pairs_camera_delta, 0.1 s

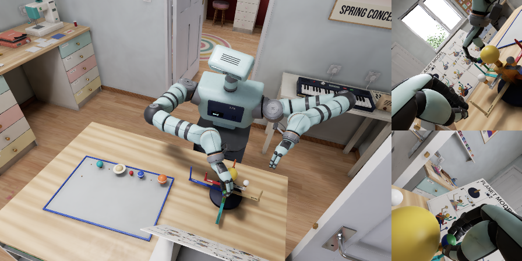R 109 226 883, 4 91 42, 38 37 -85, 14, tips 12 25 104, 20 52 105, 6 52 105. L 307 140 947, -26 88 41, 50 -24 83, 0, tips 13 -35 104, 20 -42 105, 5 -41 105. Base. Camera 888, 7 -74 -67

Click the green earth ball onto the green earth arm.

R: position x=+0 y=+1 z=+1 grip=-14 thumb thumb_x=+3 thumb_y=+25 thumb_z=-10 index index_x=-2 index_y=-11 index_z=-4 middle middle_x=-2 middle_y=-13 middle_z=-6 | L: position x=+0 y=+0 z=+0 rotation rx=+0.0 ry=+0.0 rz=+0.0 grip=+1 thumb thumb_x=+0 thumb_y=-3 thumb_z=-1 index index_x=-1 index_y=+2 index_z=-1 middle middle_x=+0 middle_y=+2 middle_z=-1 | base forward=+0 left=+0 turn_left=+0.0
